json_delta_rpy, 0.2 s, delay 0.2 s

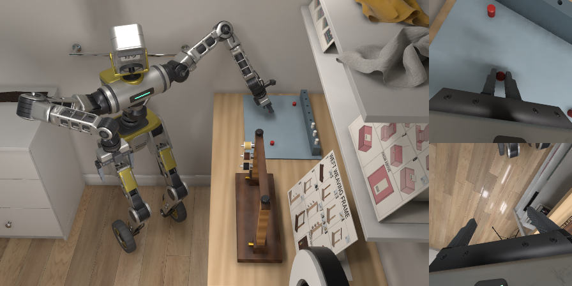R 376 -275 272, 0 0 -100, 0 100 0, 110. L 268 643 47, 22 46 -86, 91 -43 0, 19. Base. Camera 1466 -664 1437, -58 45 -68, 62 79 0

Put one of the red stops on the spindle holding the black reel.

{"left": {"position": {"x": 11.9, "y": -21.4, "z": 7.9}, "rotation": {"roll": 4.8, "pitch": -0.1, "yaw": -3.9}, "grip": 0.00}}
